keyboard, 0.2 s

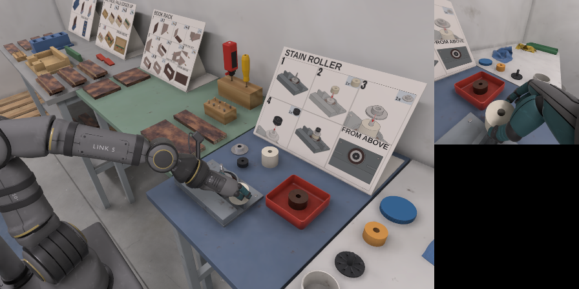R 4 545 526, 36 83 43, 77 0 -64, 28, tips 13 9 105, 13 63 105, 5 36 54. Base. Camera 630, -5 60 80, 100 9 0

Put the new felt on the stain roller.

> a14 r15 w36 q6 x15
